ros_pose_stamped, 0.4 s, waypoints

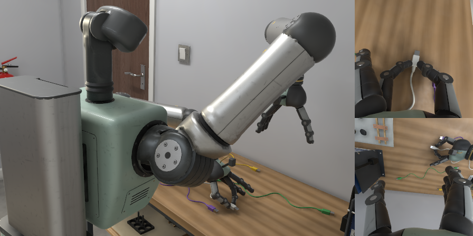R 507 -296 1079, 0 0 -100, 0 100 0, 126, tips 0 -75 145, 23 74 147, 0 74 147, -23 74 147. L 465 -159 805, -9 -63 -77, -98 18 -2, 8, tips 0 16 144, 23 -93 137, 0 -11 146, -23 -95 136. Base. Camera -479 -640 1427, 76 58 -30, 61 -79 4
right_pose: {position: {x: 0.5067, y: -0.2960, z: 1.0789}, orientation: {x: 0.000, y: -1.000, z: -0.001, w: 0.001}}
right_gripper: {position: 0.1261}
right_thumb: {thumb_x: 0.0000, thumb_y: -0.0753, thumb_z: 0.1451}
right_index: {index_x: 0.0230, index_y: 0.0736, index_z: 0.1467}
right_middle: {middle_x: 0.0000, middle_y: 0.0736, middle_z: 0.1467}
right_ring: {ring_x: -0.0230, ring_y: 0.0736, ring_z: 0.1467}
left_pose: {position: {x: 0.4649, y: -0.1593, z: 0.8053}, orientation: {x: 0.600, y: -0.724, z: 0.227, w: 0.253}}
left_gripper: {position: 0.0084}
left_thumb: {thumb_x: 0.0000, thumb_y: 0.0156, thumb_z: 0.1436}
left_index: {index_x: 0.0230, index_y: -0.0925, index_z: 0.1373}
left_middle: {middle_x: 0.0000, middle_y: -0.0105, middle_z: 0.1456}
left_ring: {ring_x: -0.0230, ring_y: -0.0948, ring_z: 0.1359}
base: {forward: 0.0000, left: 0.0000, turn_left: 0.000}

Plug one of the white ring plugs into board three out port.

right_pose: {position: {x: 0.5066, y: -0.2959, z: 1.0789}, orientation: {x: 0.000, y: -1.000, z: 0.000, w: 0.000}}
left_pose: {position: {x: 0.4786, y: -0.1297, z: 0.8539}, orientation: {x: 0.577, y: -0.745, z: 0.246, w: 0.227}}
left_gripper: {position: 0.0000}
left_thumb: {thumb_x: 0.0000, thumb_y: -0.0005, thumb_z: 0.1366}
left_index: {index_x: 0.0230, index_y: -0.0806, index_z: 0.1441}
left_middle: {middle_x: 0.0000, middle_y: 0.0142, middle_z: 0.1324}
left_ring: {ring_x: -0.0230, ring_y: -0.0878, ring_z: 0.1408}
base: {forward: 0.0001, left: 0.0000, turn_left: 0.000}
